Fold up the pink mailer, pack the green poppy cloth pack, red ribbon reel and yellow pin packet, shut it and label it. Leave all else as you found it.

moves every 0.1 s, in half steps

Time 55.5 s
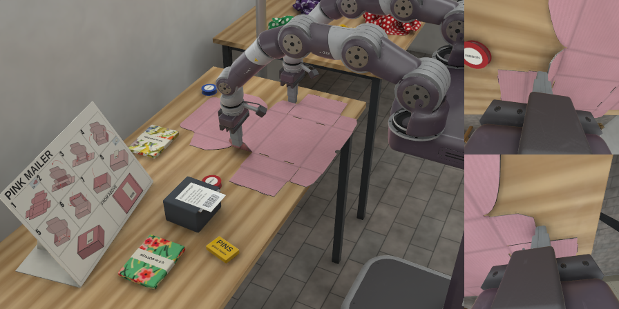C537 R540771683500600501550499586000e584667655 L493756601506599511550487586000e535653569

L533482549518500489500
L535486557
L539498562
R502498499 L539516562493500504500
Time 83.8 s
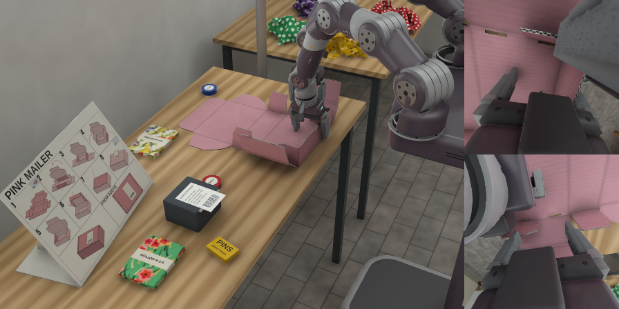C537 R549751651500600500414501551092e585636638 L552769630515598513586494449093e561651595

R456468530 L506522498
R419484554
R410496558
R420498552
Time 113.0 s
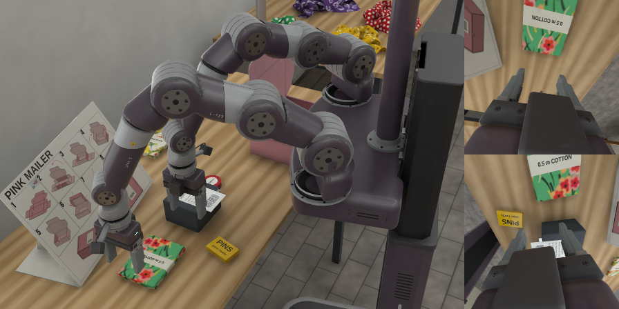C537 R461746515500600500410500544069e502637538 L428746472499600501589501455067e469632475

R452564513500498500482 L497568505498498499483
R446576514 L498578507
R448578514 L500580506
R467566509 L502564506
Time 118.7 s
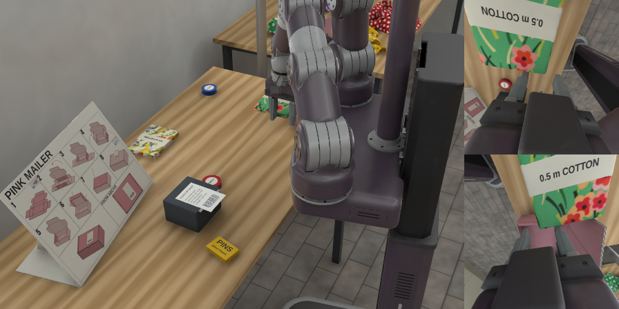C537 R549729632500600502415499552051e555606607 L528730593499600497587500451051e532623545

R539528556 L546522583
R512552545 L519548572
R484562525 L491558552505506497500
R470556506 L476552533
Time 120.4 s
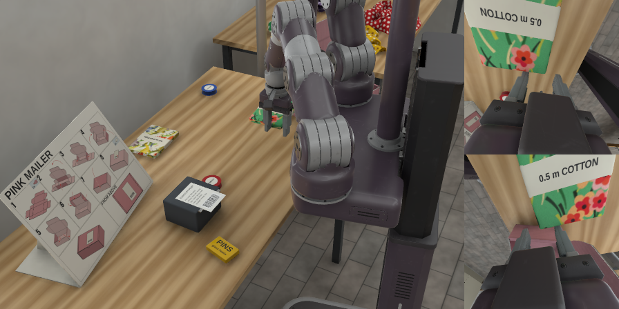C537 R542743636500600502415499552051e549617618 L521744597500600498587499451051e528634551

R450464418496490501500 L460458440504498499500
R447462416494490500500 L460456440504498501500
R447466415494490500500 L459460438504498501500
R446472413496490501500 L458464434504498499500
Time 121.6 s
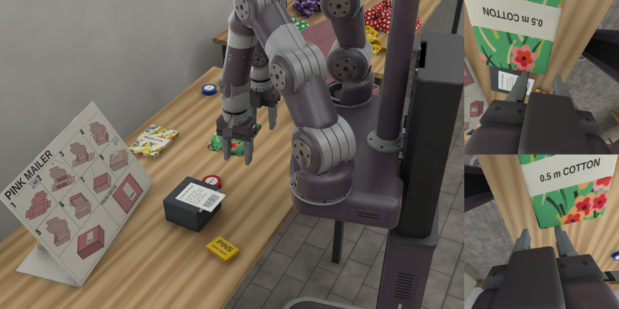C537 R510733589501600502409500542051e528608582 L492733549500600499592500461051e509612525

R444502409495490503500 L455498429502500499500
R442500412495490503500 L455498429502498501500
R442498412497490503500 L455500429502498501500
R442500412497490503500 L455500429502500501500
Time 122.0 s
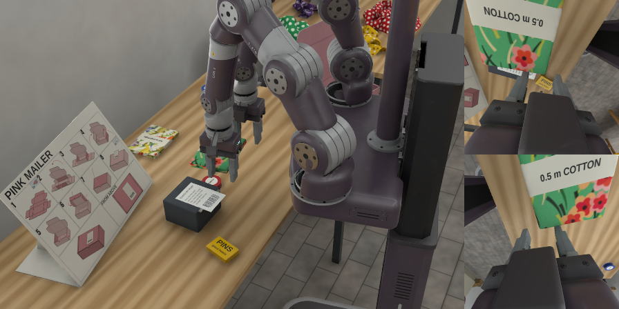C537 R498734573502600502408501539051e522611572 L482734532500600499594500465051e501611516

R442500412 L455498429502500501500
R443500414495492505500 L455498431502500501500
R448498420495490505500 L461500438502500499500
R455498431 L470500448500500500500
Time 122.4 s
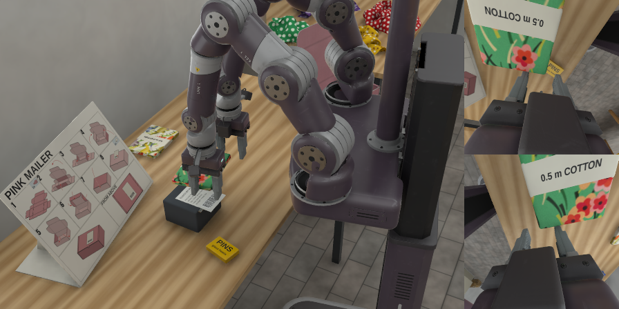C537 R488734557502600502407501536051e517614562 L472734516500600500595500468051e494611505

R466498449 L481498466
R476498463495494503500 L489498480
R486496477 L495498497
hold
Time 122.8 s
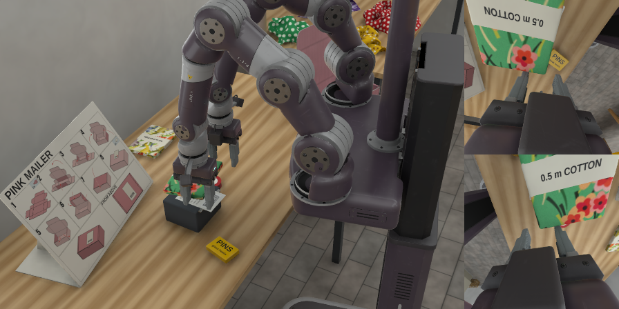C537 R484735551502600502406501535051e516616558 L469735509500600499595500469051e491611501

hold
hold
hold
B499499499
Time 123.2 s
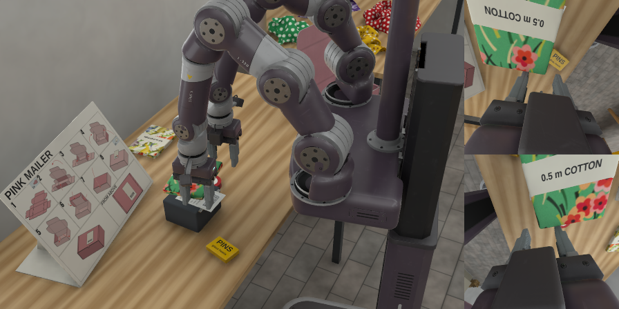C537 R484735551502600501406501535051e516616558 L469735509500600498595500469051e491611501

B499497499
L506496509 B498495498
B497494498
B497493497
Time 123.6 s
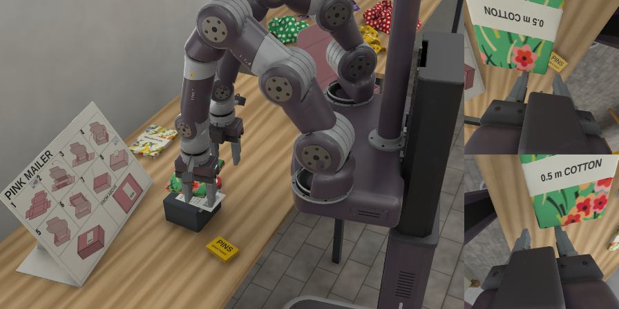C537 R485735552502600501406501535051e517616560 L470735511500600498595500468051e493611503

B496492497
B496491496
B496491496
B496491496
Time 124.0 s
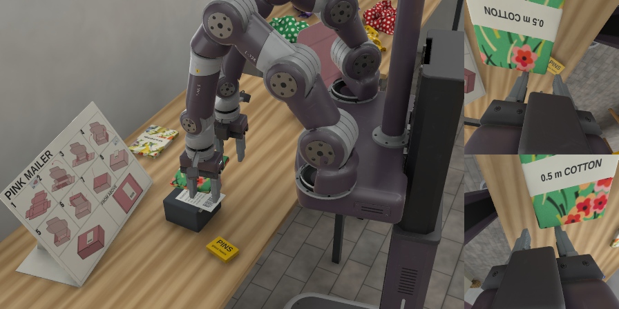C537 R488735557502600501407501536051e520616564 L473734516500600498594500467051e495611507

B495491496
L504498509 B495491496
B496491497
B497492497
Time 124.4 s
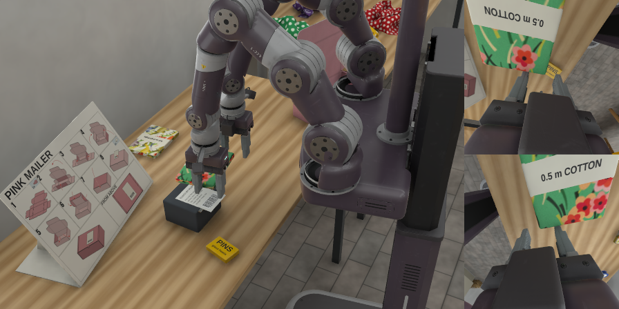C537 R491735560502600501407501537051e524616567 L476734519500600498594500466051e498611511

B497493497
B497494497
B498495498
hold
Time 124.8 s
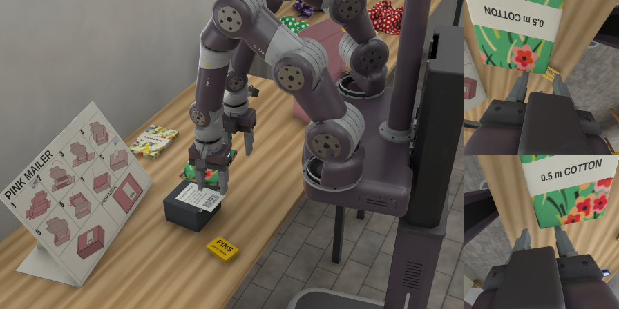C537 R494735563502600501407501538051e526616570 L477734523500600498594500465051e500611513

B499499500
L504500507504504499500 B499499500
L504498507 B499498499
B499497498
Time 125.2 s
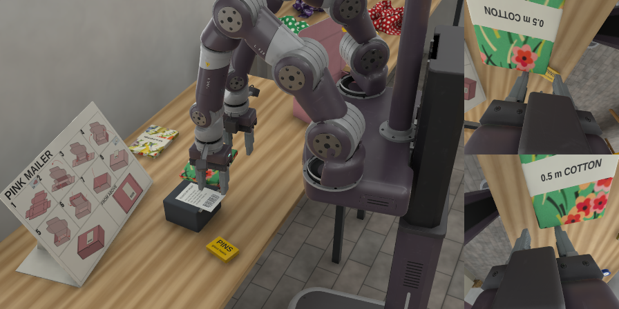C537 R494735563502600501407501538051e526616570 L478735523500600499594500465051e500611514

B498496498
B497494498
B496493497
B496492497
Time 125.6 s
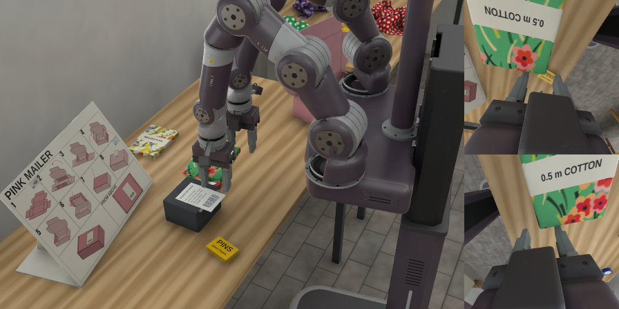C537 R496735566502600501408501538051e528616572 L479735525500600499594500465051e502611516

B496491497
B496490496
B496491496
B496491496
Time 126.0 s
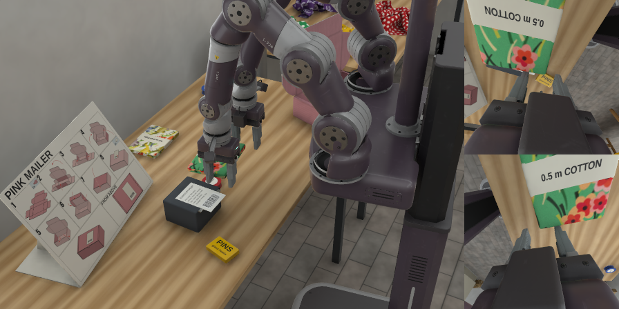C537 R500735570502600501408501540051e532616576 L483735530500600499593500464051e505611520

B495491496
B495491496
B496492497
B497493497
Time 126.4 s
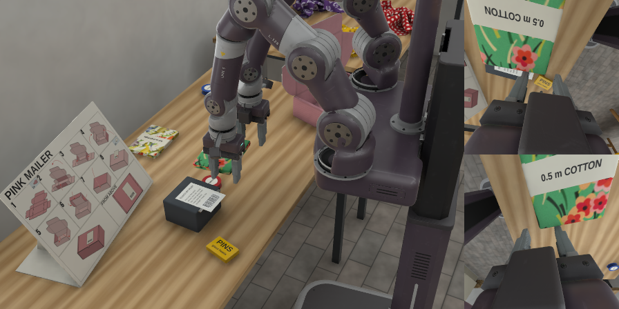C537 R503735574502600501409501540051e535616579 L486734534500600499593500463051e507611524

B498494498
B498496498
B499497499
hold
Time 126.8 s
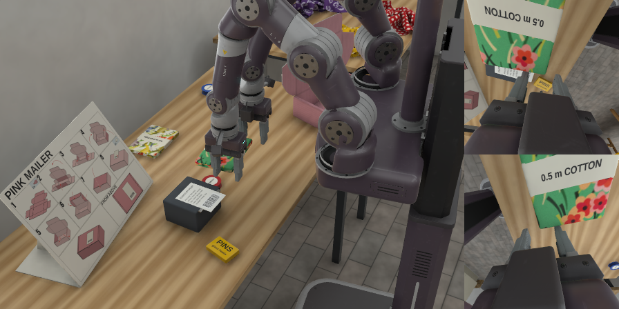C537 R504735576502600501409501541051e537616581 L487735536500600499593500462051e509611526

hold
B499498499
B498497498
B497495498
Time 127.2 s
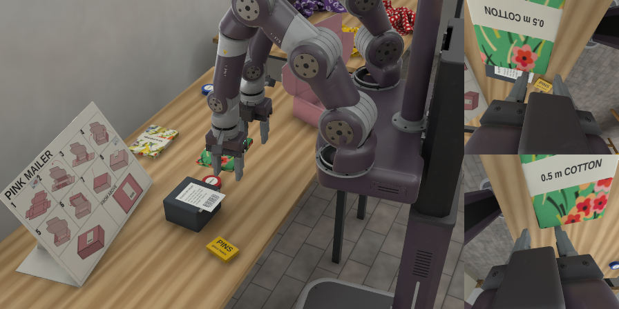C537 R505735576502600501409501541051e538616582 L487735536500600499593500462051e509611526

B497494498
B497492497
B496492496
B496491496
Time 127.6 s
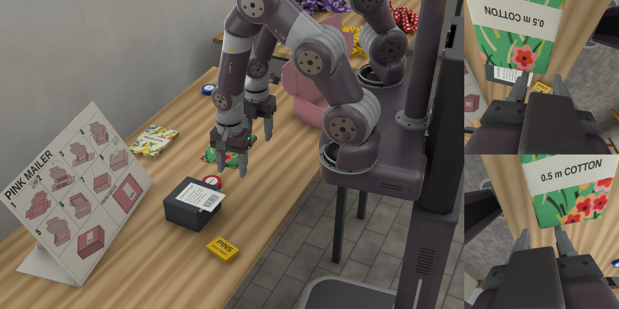C537 R508735579502600501409501542051e540616585 L490735539500600499592500461051e512611529

B496491496
L506498509 B496490496
B495491496
B495491497
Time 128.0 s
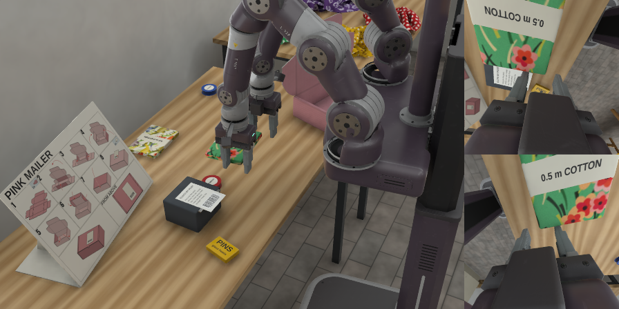C537 R512735584502600501410501543051e544616588 L493735544500600499592500460051e515611533

B496492497
B497492497
B497493497
B497494498
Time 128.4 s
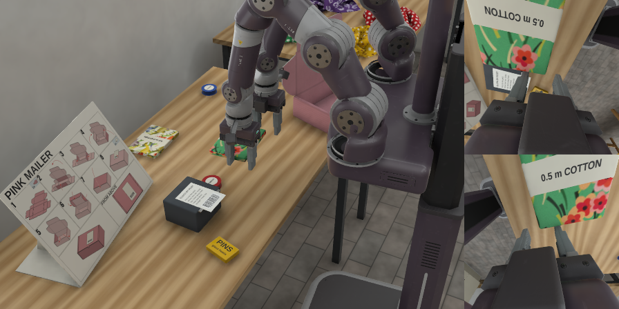C537 R514735586502600501410501544051e547616591 L495735547500600499591500459051e517611537

B498496498
hold
hold
B499499500
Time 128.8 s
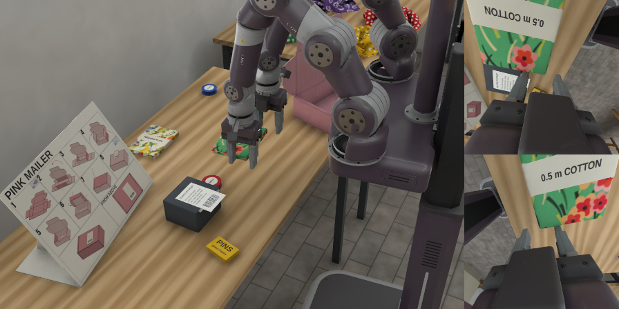C537 R516735588502600501410501544051e548616592 L497735548500600499591500459051e518611538

B499498499
B498496498
B498495498
B497493498
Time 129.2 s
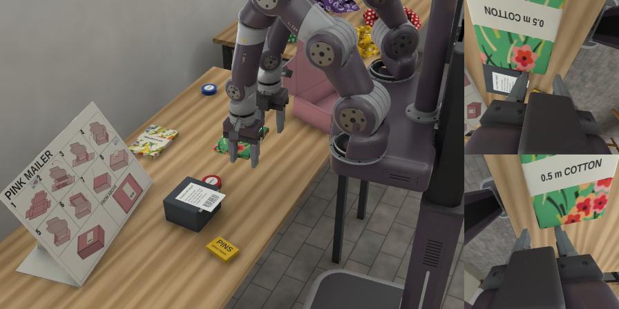C537 R517735589502600501410501545051e550616593 L498735550500600499591500459051e519611539

B497492497
B496492496
B496491496
B495491496
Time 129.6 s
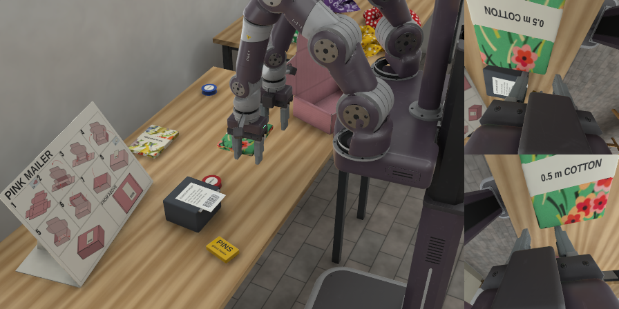C537 R520735593502600501411501546051e553616596 L501735554500600499591500458051e522611542

B495491496
B496491496
B496491497
B496491497
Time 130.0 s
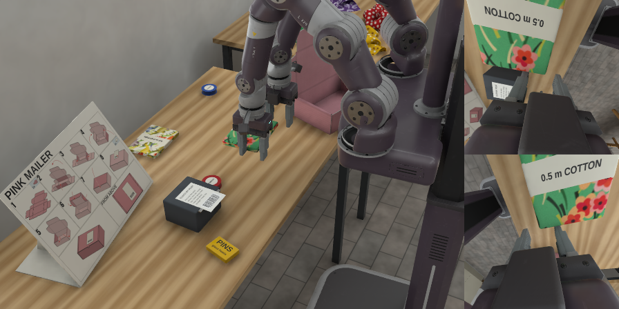C537 R524735596502600501411501546051e556616600 L504735557500600499590500457051e525611546

B496492497
B497494497
B498495498
B498496499
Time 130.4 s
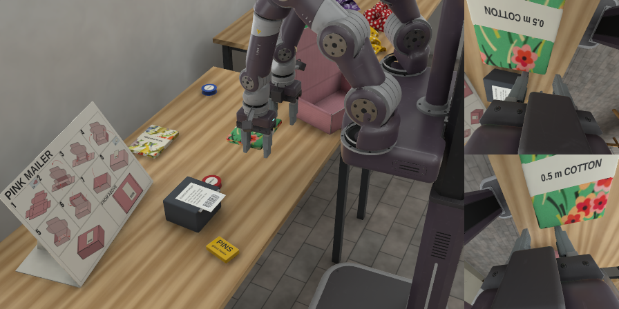C537 R527735599502600501412501547051e559616602 L506735560500600499590500456051e527611549

hold
R494496491
B500499499
B499498498
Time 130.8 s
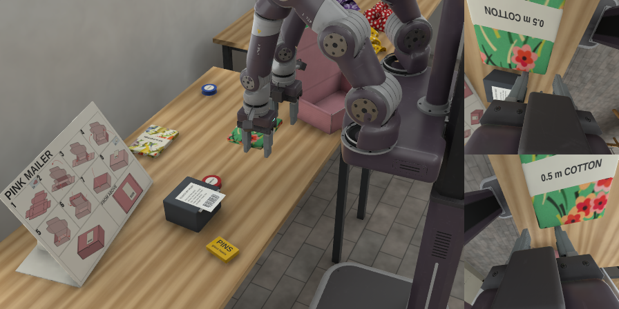C537 R527735599502600501412501547051e560616603 L507735560500600499590500456051e528611549

B498496498
B498494498
B497493498
B496492497
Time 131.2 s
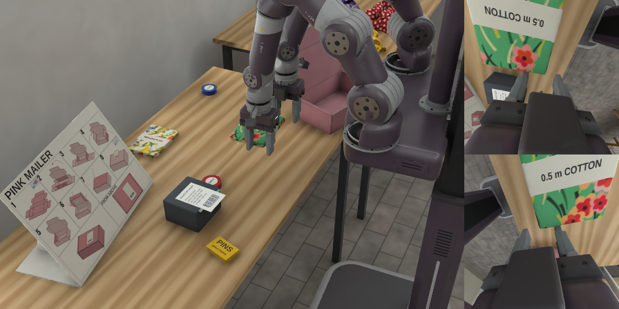C537 R530735601502600501412501548051e562616604 L509735563500600499589500455051e530611551

B496492496
B496491496
B496491496
B495491496
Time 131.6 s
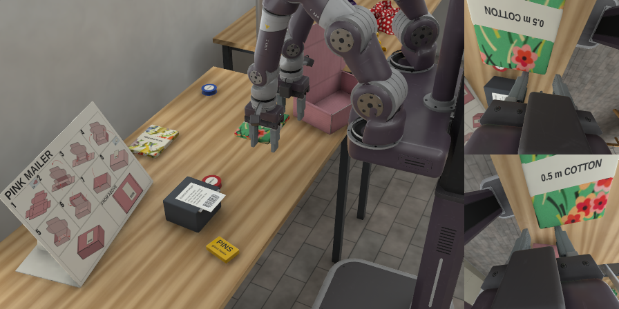C537 R533735605502600501413501549051e566616607 L512735567500600499589500454051e533611555

B495491496
B496491497
B497492497
B497493497
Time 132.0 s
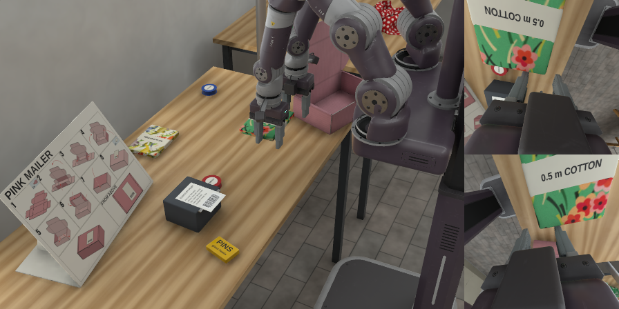C537 R537735608502600501413501550051e569616610 L515735570500600499588500453051e536611558

B497494497
B497495498
B498496499
hold
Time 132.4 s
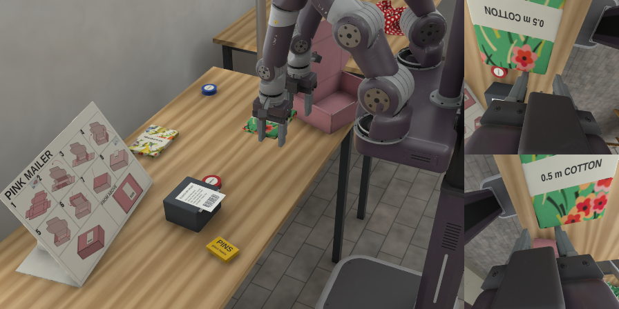C537 R539735610502600501414501550051e572616612 L517735572499600499588500453051e538611560

hold
B500499499
B499497498
B498495498
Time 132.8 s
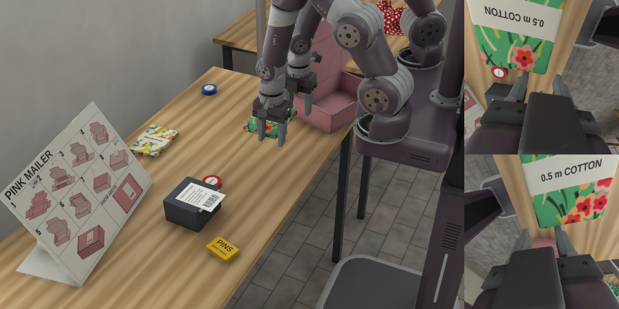C537 R539735611502600501414501551051e572616613 L517735573500600499588500453051e538611561

B497494498
B496492497
B495491496
B496491496
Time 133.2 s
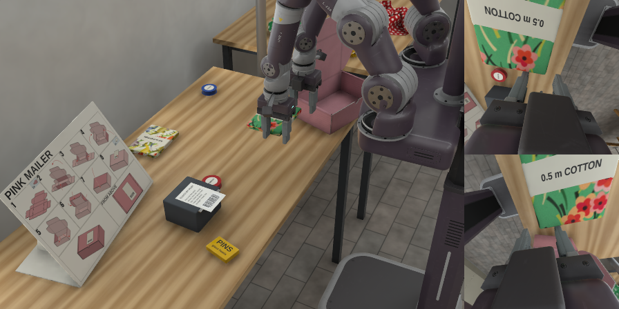C537 R543735614502600501414501551051e576616615 L521735576500600499588500452051e541611563

B496491496
B496491496
B495491496
B496492497
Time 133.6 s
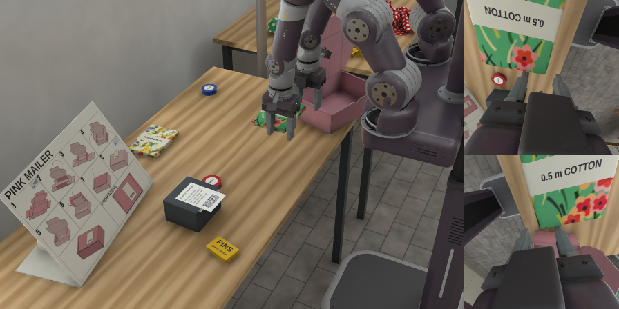C537 R547735617502600501415501552051e579616618 L524735580500600499587500451051e544611567

B497493497
B497494498
B497495498
B498496499
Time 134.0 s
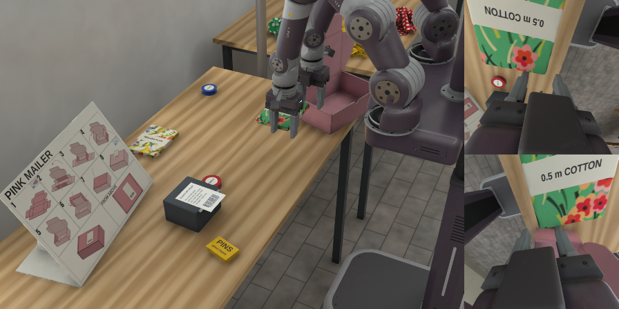C537 R549735619502600501415501553051e582616620 L526735582500600499587500450051e547611569

hold
hold
hold
hold
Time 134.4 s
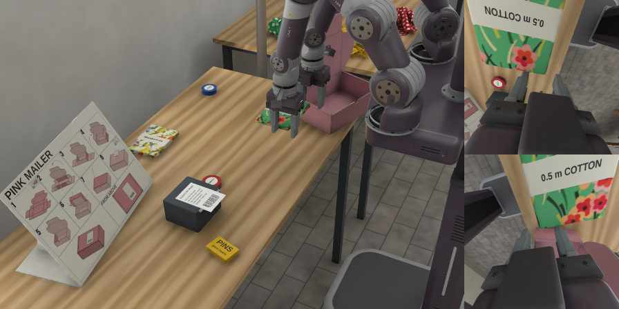C537 R550735620502600501415501553051e583616621 L527735582500600499587500450051e547611570

hold
hold
R490498486 L503500503
R486502479 L498504494
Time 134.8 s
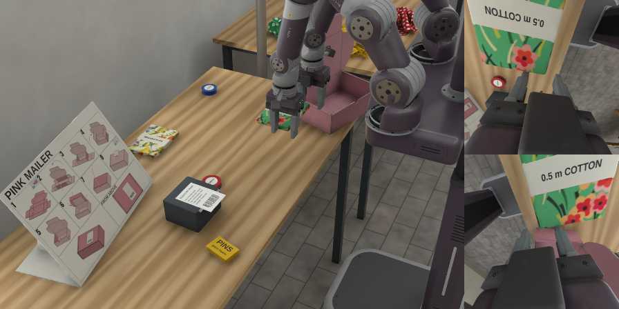C537 R550735619502600501415501553051e582616620 L526735582500600499587500450051e547612569

R479508468 L494510483
R474512457 L489514472
R467520443 L481522457
R459526430 L473528445
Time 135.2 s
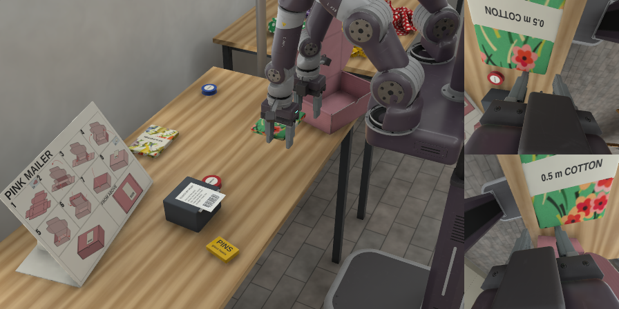C537 R545739611502600501415501553051e579620616 L522739573500600499587500450051e542614566

R453530421 L469532436
R452530417 L468534432
R454530417 L468534432
R457532420 L471534435
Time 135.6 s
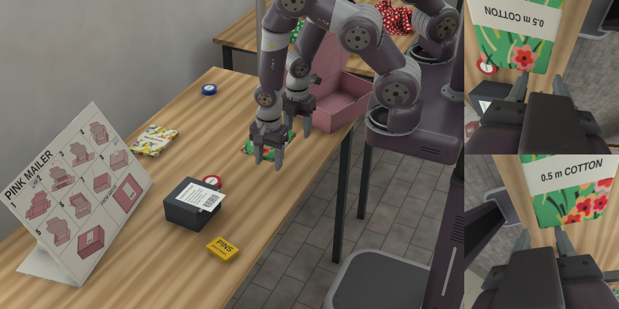C537 R538746597502600502415501553051e573629606 L515746560499600500587500450051e532620556

R461542429 L477544444
R467552443 L483554457
R476558463 L492562477
R486560479 L502564493
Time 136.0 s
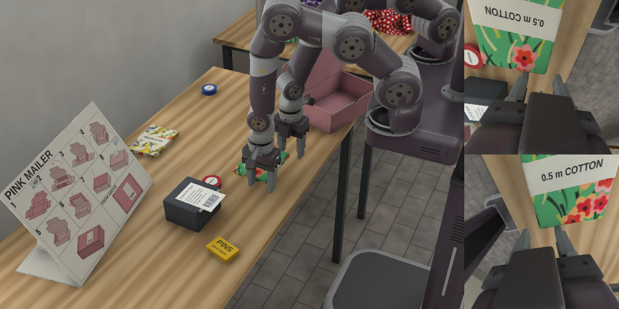C537 R532759587502600501415501553051e568641600 L509759549499600500587500450051e523631549

R493552487 L509556502
R494540491 L509544504
R492526492497496505500 L510528506
R494518491 L512520505
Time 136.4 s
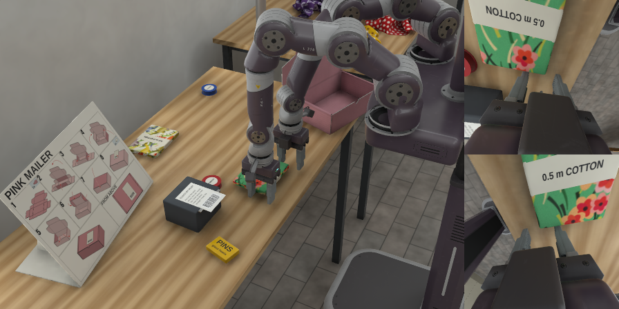C537 R532768586502600501415501552051e565650598 L508767549499600500587501450051e519640549

R494512491 L512516505
R492508494 L511514503
R497502503 L507508496
R504498509 L503502487
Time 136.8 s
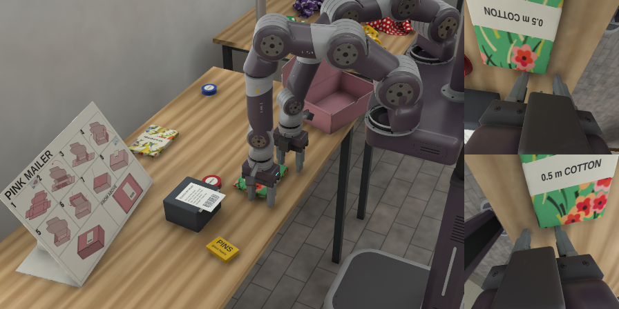C537 R532770586501600501414500552051e565652598 L509770549500600500586500450051e518642548

R509498510
L503498495
hold
L502498499
R502494501 L502494499
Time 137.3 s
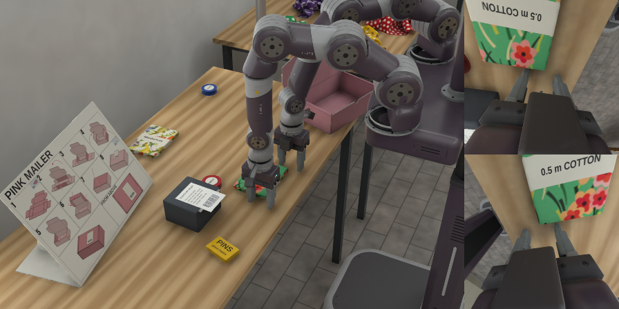C537 R532770587500600500414500551051e565651599 L508770547500600500586500449050e518643547

R507476504 L504476501
R513452509 L502454501500500500516
R514422515500506500500 L487438507
R516404523500516500500 L471436514500500500526
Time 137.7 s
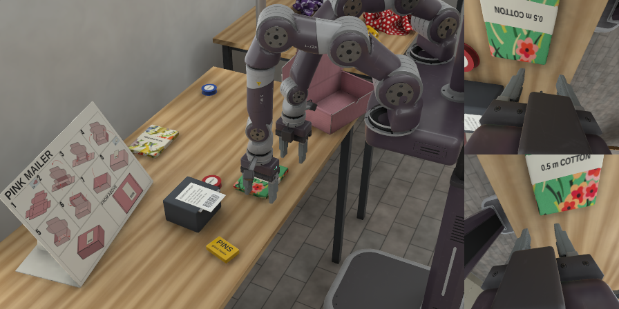C537 R534760589500600500415500552051e568642601 L507762548500600500586500449066e521635547

R522416546500542500500 L457444519
R530442569500568500500 L454454522500500500506
R537462579501582498500 L464466520
R538472583501586498503 L478478512
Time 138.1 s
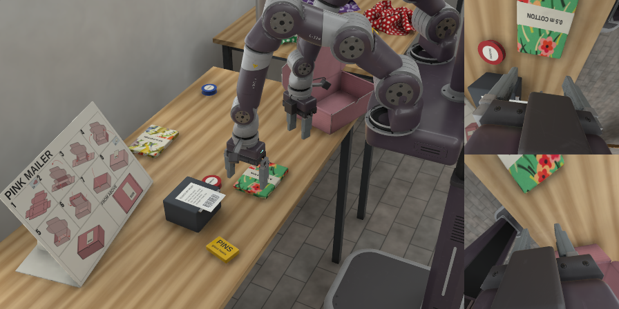C537 R539747602500600500444500583051e574628610 L498752552500600500586500449094e524629549

R538478583502586499500 L493490504
R540484583502586499500
R540490583499586498500
R540498585499586498500
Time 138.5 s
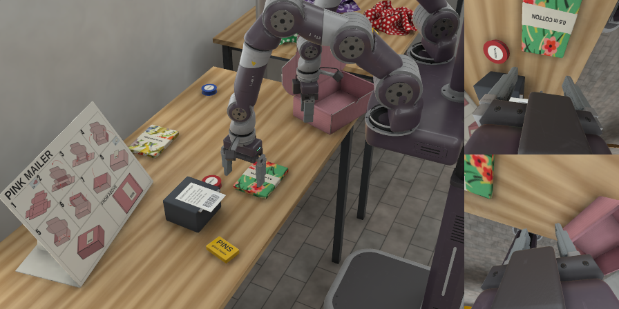C537 R547743619500600499503501600054e577622621 L497751552500600500586500449094e524629549

R539502587502584499500 L502498501
R540504585502584499500
R536504573502574499500
R530504560502560499500
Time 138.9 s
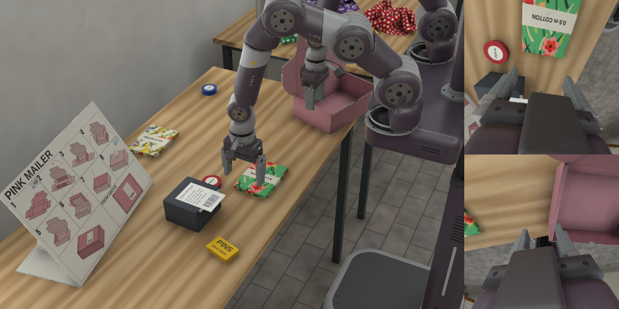C537 R554744636500600500558501582054e580621632 L497751552500600500586500449094e524629549

R521504542502542499500
R512502524502524499500
R507500511500510500500
hold
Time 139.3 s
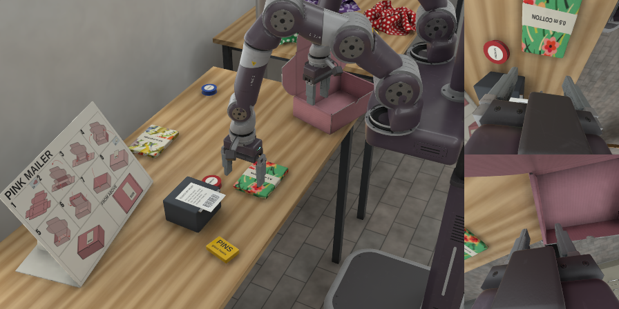C537 R557744642500600500574500568054e581621637 L497751552500600500586500449094e524629549

hold
hold
R501516502
R499534502500500500493
